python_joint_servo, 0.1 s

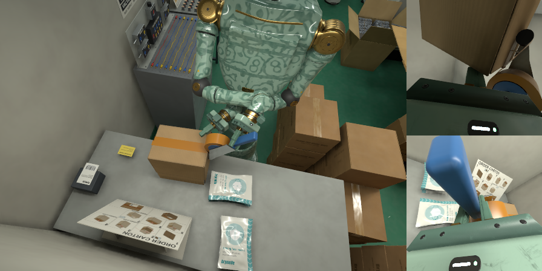R joints 43 -1 -75 98 24 -132 -101, 464 29 374, 88 -21 -43, 15 -73 66, 22. L joints 8 -2 -57 90 -52 -35 76, 417 -135 289, 86 -50 -12, 50 87 0, 0. Torso joints 593. Base. Camera 863 59 1148, -45 -19 -87, -36 93 -2
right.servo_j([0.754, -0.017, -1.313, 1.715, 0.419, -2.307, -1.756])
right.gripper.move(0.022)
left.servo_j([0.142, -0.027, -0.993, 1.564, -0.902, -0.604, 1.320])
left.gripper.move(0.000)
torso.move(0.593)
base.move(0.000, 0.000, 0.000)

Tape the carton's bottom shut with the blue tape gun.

right.servo_j([0.765, 0.025, -1.287, 1.776, 0.453, -2.307, -1.749])
right.gripper.move(0.000)
left.servo_j([0.145, -0.028, -0.995, 1.549, -0.864, -0.614, 1.299])
left.gripper.move(0.001)
